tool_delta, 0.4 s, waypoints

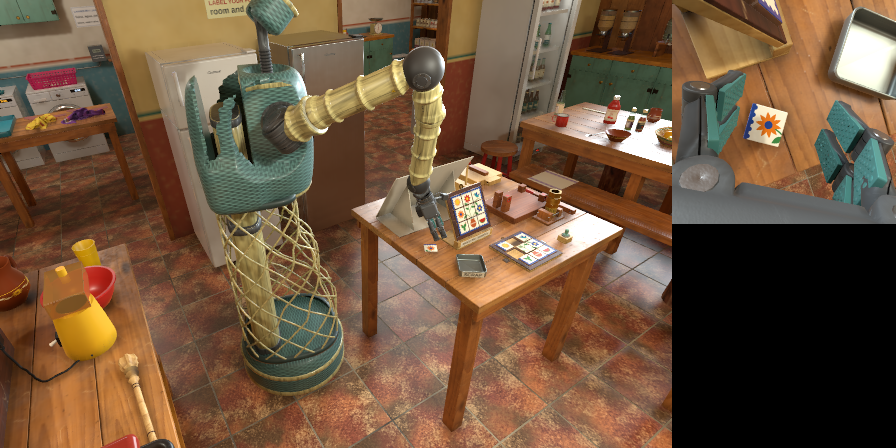R 366 898 1352, 39 92 -3, -7 0 -100, 77. Base. Camera 1001, -2 53 85, 100 5 0

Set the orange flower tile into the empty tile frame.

R489491515501499501500 B500500500
